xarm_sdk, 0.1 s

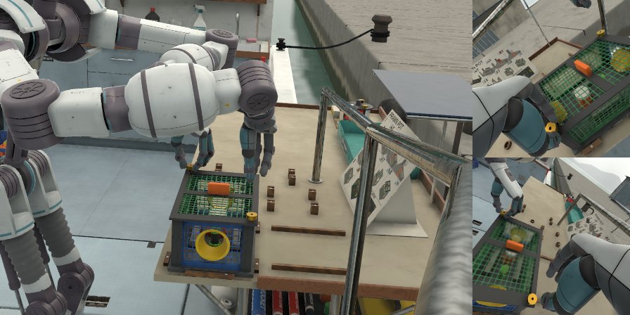R 750 -310 1154, -1 0 -100, 9 100 0, 30, tips 21 33 153, 30 83 155, 6 83 154. L 515 -55 1050, 0 -2 -100, -100 -9 0, 16, tips 21 -39 153, 31 -75 155, 6 -75 154. Base. Camera 1020 -1632 1659, -22 92 -33, 97 25 6
right.set_servo_cartesian([750.4, -310.5, 1154.4, -179.7, -0.4, 174.8])
right.set_gripper_position(215)
right.move_thumb(21.4, 32.8, 153.1)
right.move_index(29.7, 83.3, 154.7)
right.move_middle(5.9, 83.3, 154.2)
left.set_servo_cartesian([514.6, -55.0, 1049.6, 179.9, -0.9, -85.0])
left.set_gripper_position(114)
left.move_thumb(21.5, -38.7, 152.8)
left.move_index(30.6, -74.8, 154.5)
left.move_middle(5.8, -75.4, 154.2)
base.move(0.0, 0.0, 0.0)

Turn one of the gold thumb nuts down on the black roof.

right.set_servo_cartesian([751.3, -310.4, 1118.4, -179.7, -0.5, 174.8])
right.set_gripper_position(218)
right.move_thumb(21.5, 32.5, 153.2)
right.move_index(29.7, 83.8, 154.7)
right.move_middle(6.0, 83.5, 154.3)
left.set_servo_cartesian([514.6, -55.0, 1049.0, 179.8, -0.9, -85.1])
left.set_gripper_position(7)
left.move_thumb(21.5, -50.4, 149.7)
left.move_index(29.9, -67.6, 152.2)
left.move_middle(6.1, -70.8, 152.0)
base.move(-0.1, -0.1, 0.0)
